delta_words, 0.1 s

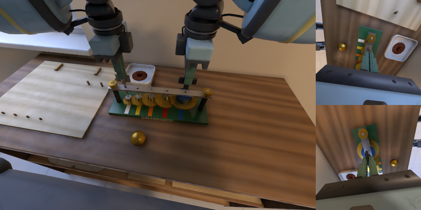R 85 240 279, 0 100 0, -12 0 -99, 7. L -106 243 302, 1 100 0, 12 0 99, 1. Base. Head 9 52. Camera 1195, 0 79 61, 100 0 0

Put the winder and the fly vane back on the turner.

R down 6 close 7 L down 7 close 1 B500500500 E499500
